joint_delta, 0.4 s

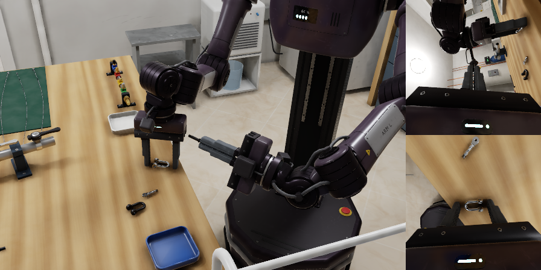R joints 30 6 -12 87 31 -113 141, 582 -220 13, 9 2 -100, 31 -95 0, 56. L joints 61 8 -47 35 -64 50 80, 624 -84 138, -2 -99 14, 39 -13 -91, 2. Torso joints 653. Camera 1267 219 665, -73 -36 -58, -44 90 1

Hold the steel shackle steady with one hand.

R500500500500500499500460 L500500501501500499500498
